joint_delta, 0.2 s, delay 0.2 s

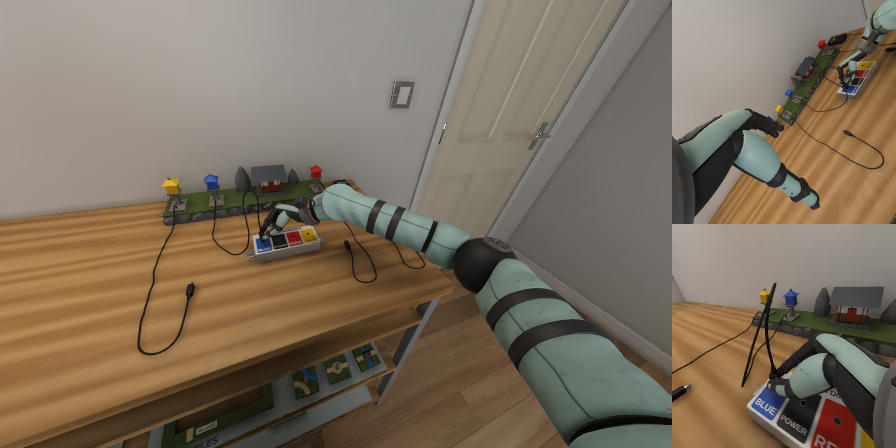R joints 85 42 -61 72 116 -43 44, 655 14 55, -23 73 -64, 95 31 1, 1, tips 14 30 105, 13 49 107, 6 38 53. L joints 127 94 -66 110 139 -110 75, 456 271 311, 0 0 -100, -99 16 0, 81, tips 13 10 103, 18 -89 104, 3 -90 105. Torso joints 160. Base. Camera 209 -24 407, 77 -24 -59, -26 -96 6

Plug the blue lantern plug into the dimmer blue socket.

R495496500496498502494499t501519492i504479491m500500500 L499499500498499500499500 B500500500
